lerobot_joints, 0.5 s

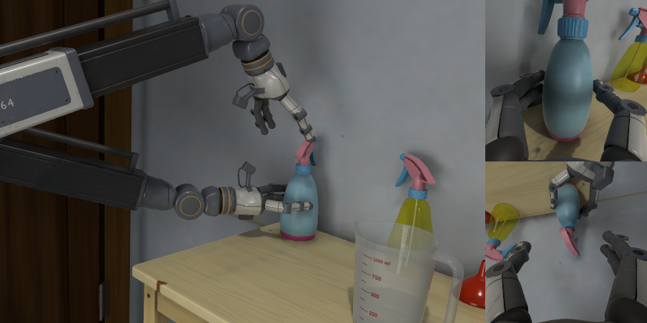R joints 10 109 197 1 -76 -92, 760 -287 244, 54 -7 -84, 13 99 0, 110, tips 0 -65 146, 12 63 147, -12 63 147. L joints -31 76 250 0 14 90, 820 -284 84, 86 -51 0, -51 -86 1, 69, tips 0 47 145, 12 -37 147, -12 -41 147. Torso joints 473. Camera -58 -960 404, 70 68 -21, 70 -71 6
{"right_j1.pos": 9.7, "right_j2.pos": 108.6, "right_j3.pos": 197.4, "right_j4.pos": 1.2, "right_j5.pos": -75.5, "right_j6.pos": -92.2, "right_grip.pos": 87, "right_thumb_x.pos": 0.0, "right_thumb_y.pos": -64.6, "right_thumb_z.pos": 146.0, "right_index_x.pos": 11.5, "right_index_y.pos": 62.8, "right_index_z.pos": 146.8, "right_middle_x.pos": -11.5, "right_middle_y.pos": 62.6, "right_middle_z.pos": 147.0, "left_j1.pos": -30.6, "left_j2.pos": 75.5, "left_j3.pos": 250.1, "left_j4.pos": 0.5, "left_j5.pos": 14.4, "left_j6.pos": 89.9, "left_grip.pos": 55, "left_thumb_x.pos": 0.0, "left_thumb_y.pos": 47.2, "left_thumb_z.pos": 144.6, "left_index_x.pos": 11.5, "left_index_y.pos": -37.5, "left_index_z.pos": 146.5, "left_middle_x.pos": -11.5, "left_middle_y.pos": -41.1, "left_middle_z.pos": 146.5, "t1.pos": 473.4}

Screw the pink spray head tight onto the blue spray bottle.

{"right_j1.pos": 13.2, "right_j2.pos": 111.2, "right_j3.pos": 172.6, "right_j4.pos": 3.0, "right_j5.pos": -78.3, "right_j6.pos": -95.4, "right_grip.pos": 89, "right_thumb_x.pos": 0.0, "right_thumb_y.pos": -65.0, "right_thumb_z.pos": 145.7, "right_index_x.pos": 11.5, "right_index_y.pos": 63.8, "right_index_z.pos": 146.7, "right_middle_x.pos": -11.5, "right_middle_y.pos": 63.7, "right_middle_z.pos": 146.8, "left_j1.pos": -30.6, "left_j2.pos": 75.4, "left_j3.pos": 236.8, "left_j4.pos": 0.4, "left_j5.pos": 14.5, "left_j6.pos": 90.0, "left_grip.pos": 90, "left_thumb_x.pos": 0.0, "left_thumb_y.pos": 65.9, "left_thumb_z.pos": 146.0, "left_index_x.pos": 11.5, "left_index_y.pos": -65.0, "left_index_z.pos": 146.8, "left_middle_x.pos": -11.5, "left_middle_y.pos": -63.9, "left_middle_z.pos": 147.0, "t1.pos": 473.4}
